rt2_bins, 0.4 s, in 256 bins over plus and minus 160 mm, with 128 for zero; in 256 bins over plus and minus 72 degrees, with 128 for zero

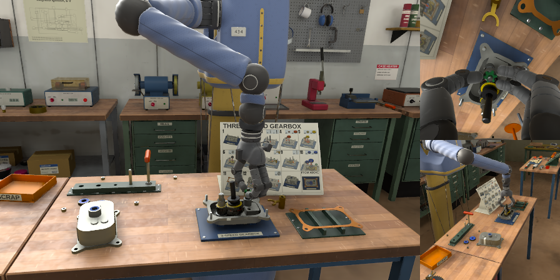R 771 -87 87, 2 1 -100, 90 44 3, 25, tips 0 -25 158, 15 23 160, -15 23 160. Base. Camera 1659 -272 552, -95 6 -31, 6 100 2

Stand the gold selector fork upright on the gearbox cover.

0 120 161 151 128 128 150 212 128 128 128 128 128 128 128 128 128 128 128 128
